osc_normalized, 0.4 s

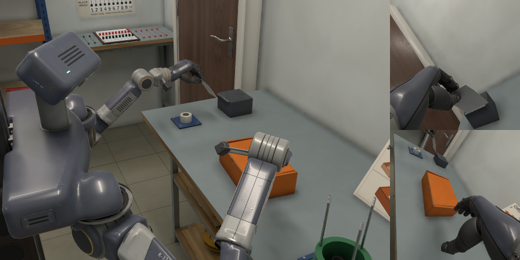R 497 -162 161, 16 19 -97, 63 74 25, 79, tips 15 0 125, 21 94 125, 4 93 125, -13 94 122, -27 95 107. L 591 474 193, 78 11 -62, -61 -8 -79, 0, tips 15 -42 123, 22 -53 125, 5 -54 125, -12 -49 121, -28 -51 109. Base. Camera 21 -836 727, 34 81 -47, 92 -39 0

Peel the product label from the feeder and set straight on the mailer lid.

[0.001, -0.006, 0.000, 0.004, 0.001, 0.001, -0.65, 0.000, 0.000, 0.000, 0.000, 0.000, 0.000, 0.000, 0.000, 0.000, 0.000, 0.000, 0.000, 0.000, 0.000, 0.000, 0.001, -0.012, 0.005, 0.000, 0.000, 0.000, 1.00, 0.000, 0.000, 0.000, 0.000, 0.000, 0.000, 0.000, 0.000, 0.000, 0.000, 0.000, 0.000, 0.000, 0.000, 0.000, -0.099, -0.373, 0.082]
